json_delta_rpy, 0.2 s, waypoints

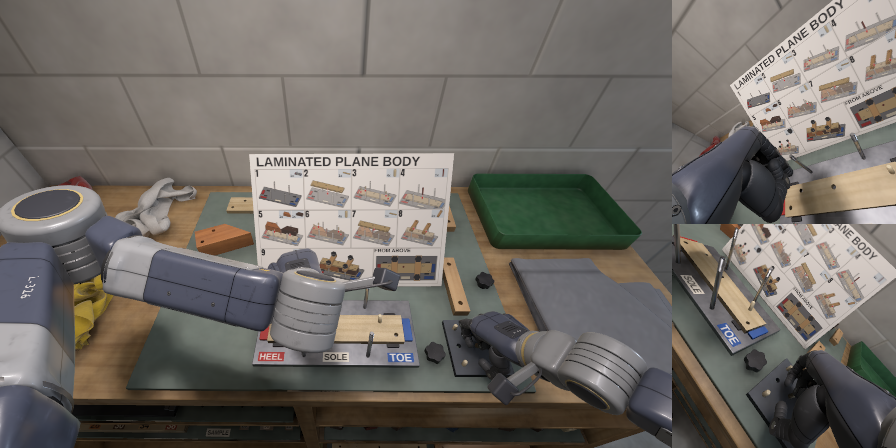R 349 -262 48, 0 -1 -100, 94 34 0, 12, tips 18 28 106, 17 66 107, 7 44 74, -10 40 66, -21 39 60. L 412 45 164, 12 1 -99, -96 -27 -12, 0, tips 21 -44 81, 17 -48 125, 6 -43 74, -10 -41 66, -22 -39 60. Base. Head 0 46. Camera 113 -2 647, 69 0 -72, 0 -100 0

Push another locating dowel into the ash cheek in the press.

{"right": {"position": {"x": -4.3, "y": -19.4, "z": -2.5}, "rotation": {"roll": 0.4, "pitch": 0.0, "yaw": 6.6}, "thumb": {"thumb_x": -0.1, "thumb_y": -0.5, "thumb_z": 0.6}, "index": {"index_x": 0.5, "index_y": -0.2, "index_z": -0.1}, "middle": {"middle_x": 0.0, "middle_y": -0.2, "middle_z": -0.1}, "ring": {"ring_x": -0.1, "ring_y": 0.3, "ring_z": -0.4}, "little": {"little_x": -0.7, "little_y": -0.2, "little_z": -0.8}}, "left": {"position": {"x": 1.9, "y": -46.3, "z": -24.0}, "rotation": {"roll": -0.4, "pitch": -0.9, "yaw": 2.3}, "thumb": {"thumb_x": 0.3, "thumb_y": -0.7, "thumb_z": 0.1}, "index": {"index_x": 0.0, "index_y": 0.2, "index_z": 0.4}, "middle": {"middle_x": 0.2, "middle_y": 0.0, "middle_z": 0.5}, "ring": {"ring_x": 0.0, "ring_y": 0.4, "ring_z": 0.1}, "little": {"little_x": 0.1, "little_y": 0.0, "little_z": -0.1}}, "base": {"forward": -0.1, "left": 0.2, "turn_left": 0.0}}
